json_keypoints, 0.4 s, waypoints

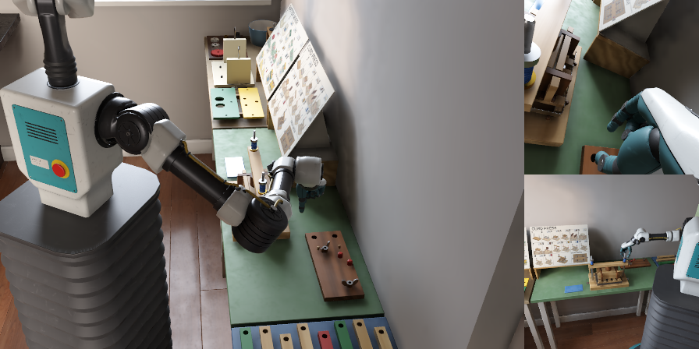R 411 -446 149, 0 3 -100, 99 17 1, 16, tips 15 25 124, 15 69 125, 6 43 74, -10 40 66, -21 40 59. Base. Camera -898 -841 1195, 76 31 -57, 40 -92 3
{"arm": {"points": [411.1, -450.0, 268.9, 393.3, -449.4, 148.9, 429.1, -443.3, 149.1], "thumb": [15.1, 24.8, 124.1], "index": [15.3, 69.1, 125.4], "middle": [6.3, 43.3, 73.8], "ring": [-9.8, 40.0, 66.0], "little": [-20.9, 39.5, 59.2]}, "base": [0.0, 0.0, 0.000]}

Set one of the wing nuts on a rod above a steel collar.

{"arm": {"points": [395.7, -512.4, 203.3, 381.8, -522.1, 83.3, 409.4, -501.1, 83.4], "thumb": [15.3, 25.6, 124.4], "index": [15.4, 66.5, 125.6], "middle": [6.3, 43.3, 74.6], "ring": [-9.8, 40.6, 66.3], "little": [-21.0, 38.5, 59.2]}}
